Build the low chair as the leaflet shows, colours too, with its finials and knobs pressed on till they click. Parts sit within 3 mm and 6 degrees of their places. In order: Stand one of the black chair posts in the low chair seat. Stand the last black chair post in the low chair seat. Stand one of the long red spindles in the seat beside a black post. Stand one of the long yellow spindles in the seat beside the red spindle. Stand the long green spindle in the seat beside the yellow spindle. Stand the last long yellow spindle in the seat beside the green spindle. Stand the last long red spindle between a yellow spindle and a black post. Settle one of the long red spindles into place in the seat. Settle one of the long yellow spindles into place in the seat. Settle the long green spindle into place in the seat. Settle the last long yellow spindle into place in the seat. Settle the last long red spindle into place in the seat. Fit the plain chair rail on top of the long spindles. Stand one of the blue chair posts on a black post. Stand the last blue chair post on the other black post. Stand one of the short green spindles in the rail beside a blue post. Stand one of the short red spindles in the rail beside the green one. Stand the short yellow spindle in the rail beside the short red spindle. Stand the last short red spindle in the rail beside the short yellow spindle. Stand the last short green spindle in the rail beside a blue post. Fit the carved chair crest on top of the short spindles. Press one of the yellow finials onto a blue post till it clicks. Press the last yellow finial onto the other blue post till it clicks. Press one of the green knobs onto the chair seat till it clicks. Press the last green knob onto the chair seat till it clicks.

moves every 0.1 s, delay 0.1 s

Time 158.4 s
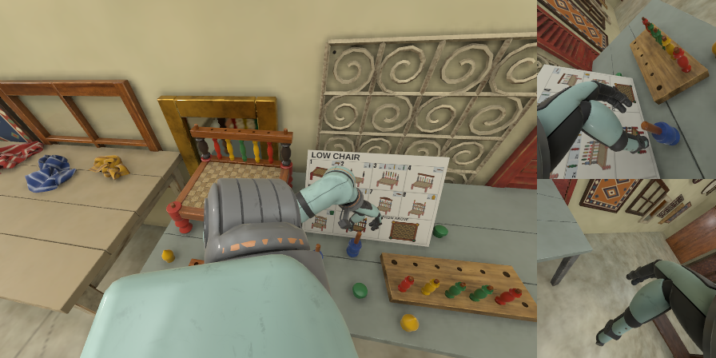C543 R634577197499600500599501516081t513490603i518589604m503590605e572594195 L557640341499600500401499489050t513492605i521429605m506429606e470619317 E581543

hold
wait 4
L499498500
hold
hold
hold
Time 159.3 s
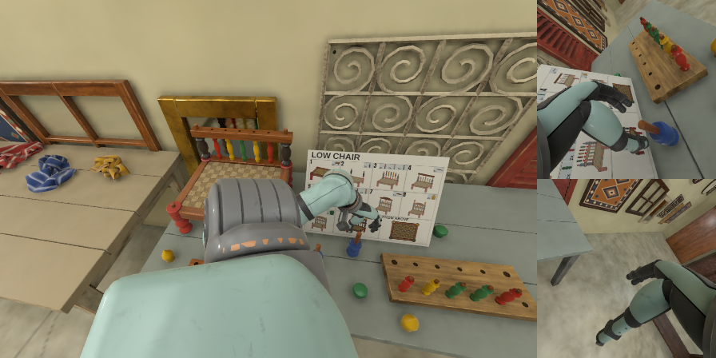C543 R634577197499600500599501516081t513490603i518589604m503590605e573594195 L557641342500600500400500490050t513492605i521429605m506429606e470620316 E581543

L499507498
L498517498
L498524498
L499528499
L499528499e502505486
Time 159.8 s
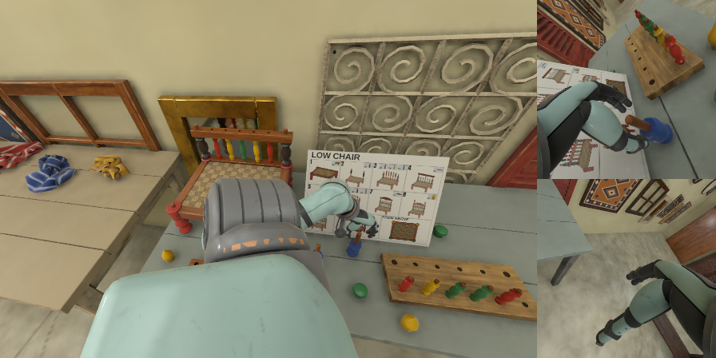C543 R634577197499600500599501516081t513490603i518589604m503590605e573594195 L557650341500600500400500490050t513492605i521429605m506429606e469621313 E581543

L499524499
L499518499
L499512499501500501500
L499505499
hold
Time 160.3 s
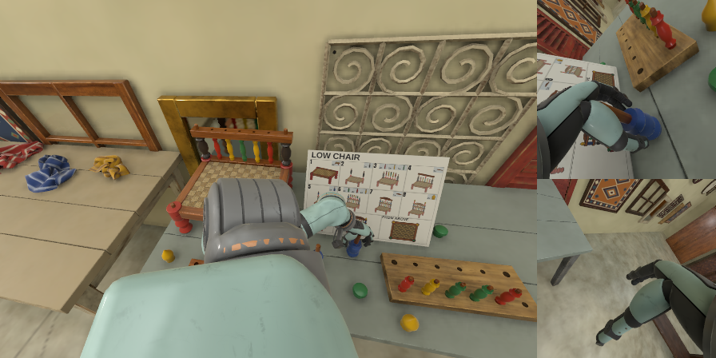C543 R634577197499600500599501516081t513490603i518589604m503590605e573594195 L557661341499600500400499490050t513492605i521429605m506429606e469623308 E581543

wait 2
Lt500494500i499505500m500505500
hold
Li500505500m500505500
Lt500495500i500505500m500506500
Lt500496500i500505500m500506500
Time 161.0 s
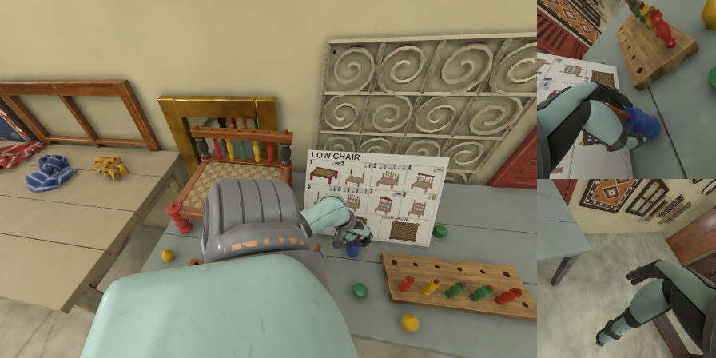C543 R634577197499600500599501516081t513490603i518589604m503590605e573594195 L557661341499600501400499490040t513487605i520434605m506434606e469623308 E581543

Lt500496500i500505500m500506500
Lt500496500i500505500m500506500
Lt500496499i500502500m500503499
Lt501486497i499505499m500506498
Lt502477494i499509498m499510496
L499492500t502475493i499511497m499511496
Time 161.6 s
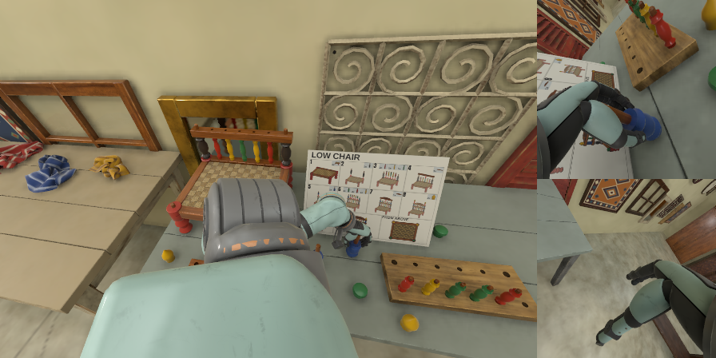C543 R634577197499600500599501516081t513490603i518589604m503590605e573594195 L557661341499600501400499490033t513484604i520439606m506439606e469623308 E581543

L498481501t502475493i499513497m499513495
L492471504
L483465510500501500500
L474462513e479486518
L467460511499502499500e473482515
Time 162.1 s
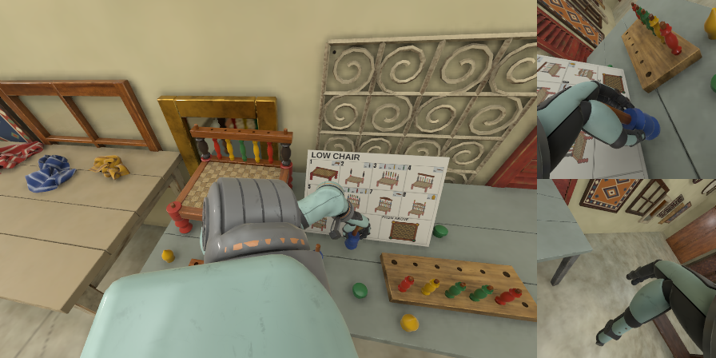C543 R634577197499600500599501516081t513490603i518589604m503590605e572594195 L553650344499600501400499491030t513483604i520440605m505440605e465620313 E581543

L463459508499502500500e468478515
L461459506500502500500
L462460508500502500500
L463459513500502500500
L467460520500502500500e476468515
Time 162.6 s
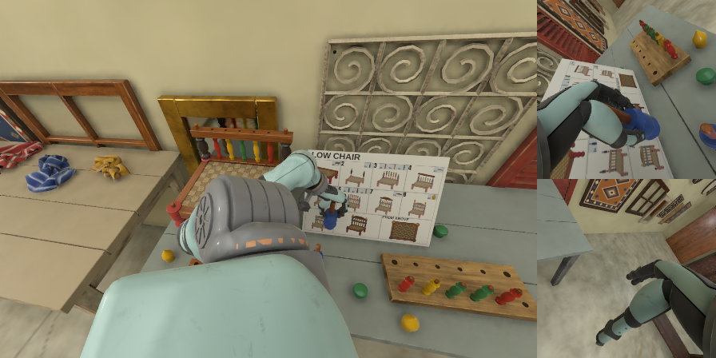C543 R634577197499600500599501516081t513490603i518589604m503590605e573593195 L534628349500600501400500494030t513483605i520440605m505440605e448606320 E581543

L472462528500502500500e484469518
L477464536500502500500e490469522
L482466541500502500500e497472524
L486469543e503474525
L488470545500501501500e507475526
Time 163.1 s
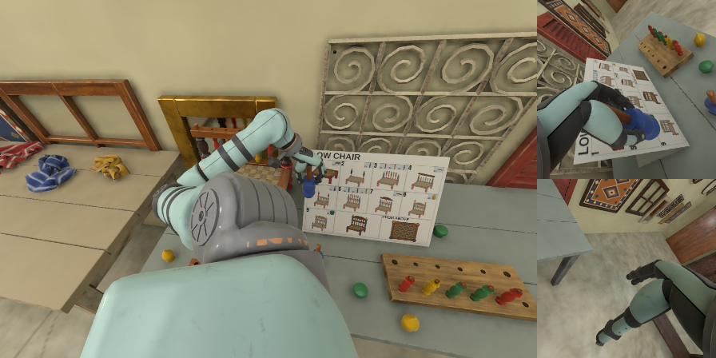C543 R634577197499600500599501516081t513490603i518589604m503590605e573594194 L520608366500600500400500498030t513483605i520440605m505440605e439589331 E581543

L490471546
L491472547501501500500
L491473547501502500500
L492473547
L491473547
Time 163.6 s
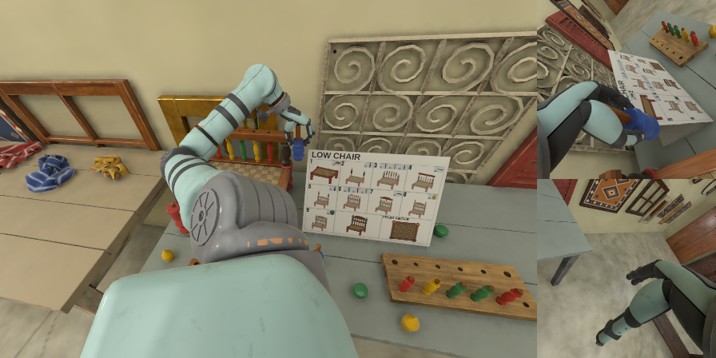C543 R634577197499600500599501516081t513490603i518589604m503590605e573593194 L514593392499600499400499501030t513483605i520440605m505440605e445575345 E581543

L489472546501501500500
L488474543
L486478538
L488490528502500501500t501475492i498512497m500512496
L492507514
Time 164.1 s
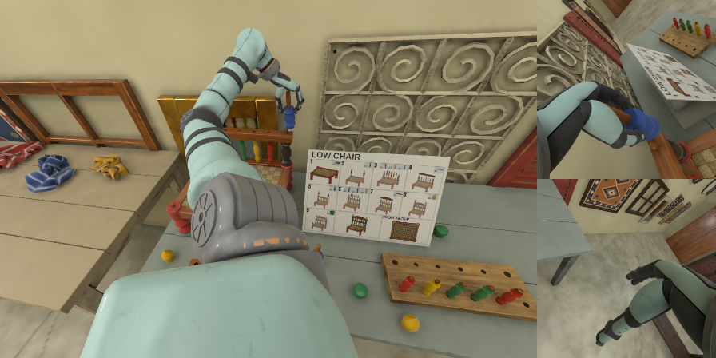C543 R634577197499600500599501516081t513490603i518589604m503590605e573593194 L508580416500600499400500503030t513483605i520440605m505440605e459558356 E581543

L495513504
L497507500
hold
Lt501482496i499509498m501509498
hold
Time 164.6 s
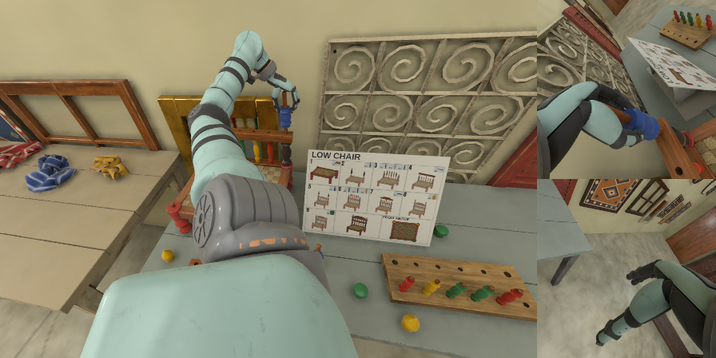C543 R634577197499600500599501516081t513490603i518589604m503590605e573593194 L506583420499600500400499503030t512483604i520440605m505440605e462559357 E581543

hold
L500501499499500501500i499508498
L500504499498500502500
L500504499498500502500
L500505498
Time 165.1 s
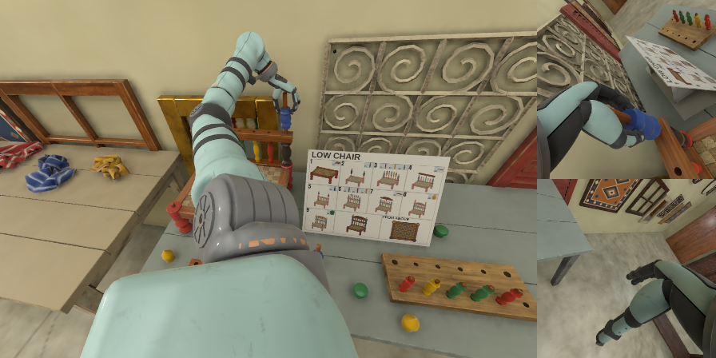C543 R634577197499600500599501516081t513490603i518589604m503590605e573593194 L506585420498600499400498503031t512483605i520440605m506440606e463558358 E581543

L499505498
L498505498
L499506498
L499506498t503481495m499509497
L499504499
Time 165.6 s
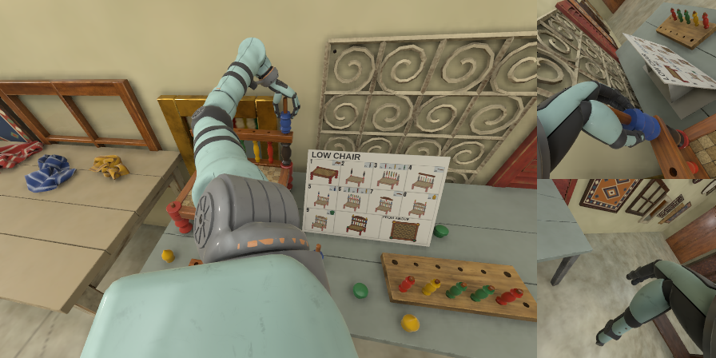C543 R634577197499600500599501516081t513490603i518589604m503590605e573593194 L507589420496600498400497503031t512483605i520440605m506440606e463560358 E581543

L499503499
L499501498
hold
hold
hold
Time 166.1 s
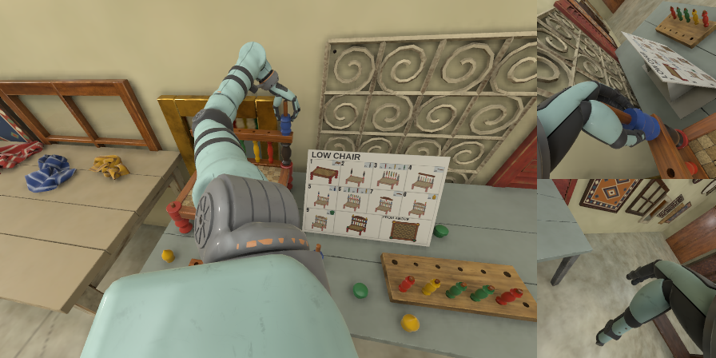C543 R634577197499600500599501516081t513490603i518589604m503590605e573593194 L507591420497600498400497503031t513483604i520440605m505440605e463562358 E581543

Lt501491498i499504499m500504499
Lt500499500i500501500m500501500
Lt500501500i500499500m500499500
Lt500501500i500498500m500498500
Lt500501500i500497500m500497500
Lt500502500i500497500m500497500
Lt500508500i500492500m500492500
Lt500507500
Lt500505500
hold
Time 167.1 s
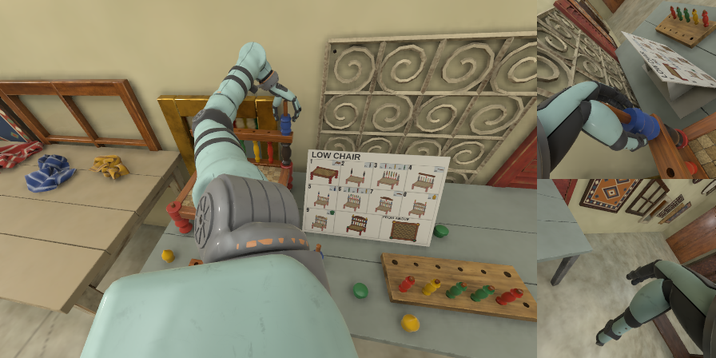C543 R634577197499600500599501516081t513490603i518589604m503590605e573593194 L506591420497600498400497503047t513491605i520432605m506432606e463562358 E581543

hold
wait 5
L499492499
L499481499
L499469498
L499459498
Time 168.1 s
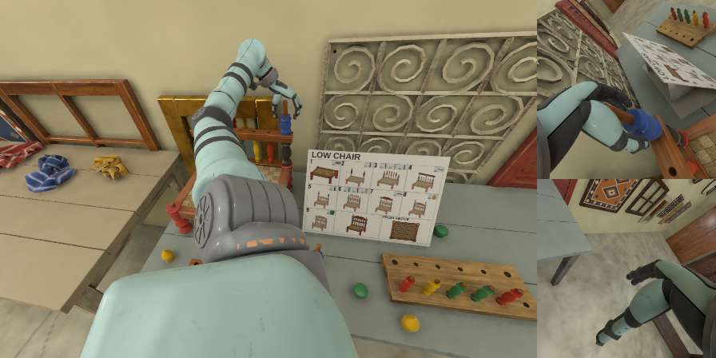C543 R634577197499600500599501516081t513490603i518589604m503590605e573593194 L506587420497600498400497503050t513492605i520430605m506430606e463559358 E581543

L500462492500502500500
L503474480500505500500
L505494470500508499500
L506516463500510499500
L506529459500512499500
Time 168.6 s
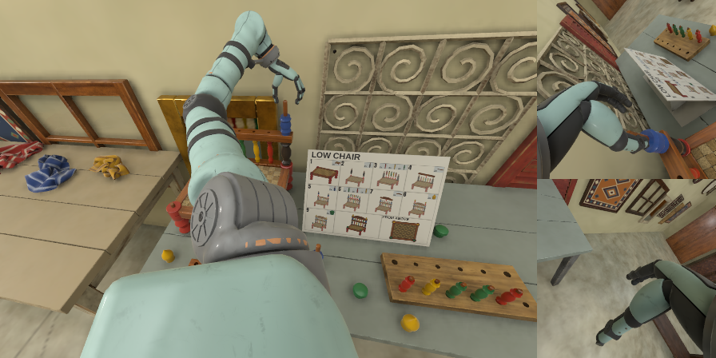C543 R634577197499600500599501516081t513490603i518589604m503590605e573593194 L508574413497600499401497510050t513492605i520430605m506430606e459554357 E581543

L507532458499514499500
L508532458499515499500e489531488
L508533457499516499500e492532487
L508533457499517499500
L508533458499517499500
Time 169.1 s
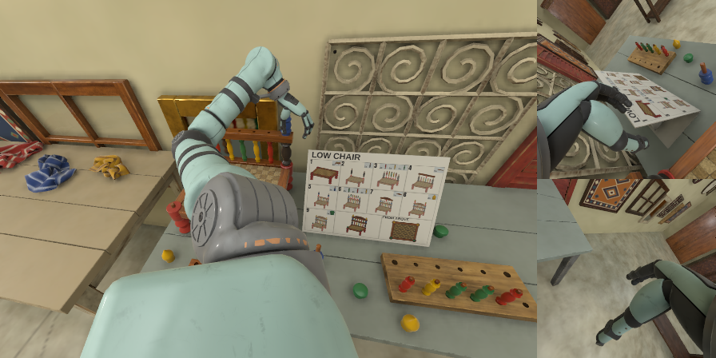C543 R634577197499600500599501516081t513490603i518589604m503590605e573594194 L513591391497600500407498535050t513492605i520430605m506430606e451571349 E581543

L507533458499517499500
L508533457499518499500
L508533457499518499500e501527486
L508532458499517499500e503528485
L508532458499516499500
